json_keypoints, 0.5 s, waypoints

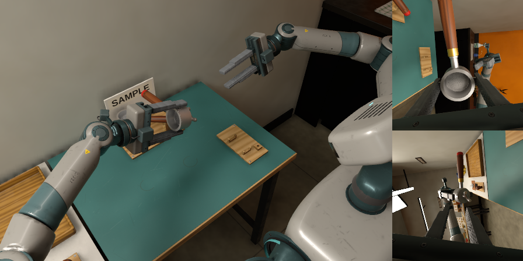R 561 -138 365, 0 99 -16, -30 -15 -94, 40. L 559 48 315, 0 -95 -31, 12 -31 94, 82. Base. Camera -2 429 971, 54 -43 -72, -63 -77 -2
{"right": {"points": [561.1, -256.0, 384.3, 570.2, -132.9, 393.1, 552.1, -142.1, 337.0]}, "left": {"points": [559.2, 161.7, 352.8, 564.9, 31.9, 363.1, 552.9, 63.5, 267.3]}, "base": [0.0, 0.0, 0.000]}

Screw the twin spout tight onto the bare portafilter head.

{"right": {"points": [561.4, -229.9, 390.0, 538.6, -109.9, 409.4, 583.4, -109.9, 369.8]}, "left": {"points": [559.0, 164.0, 388.9, 602.2, 43.9, 404.0, 516.8, 44.0, 370.9]}, "base": [0.0, 0.1, 0.000]}
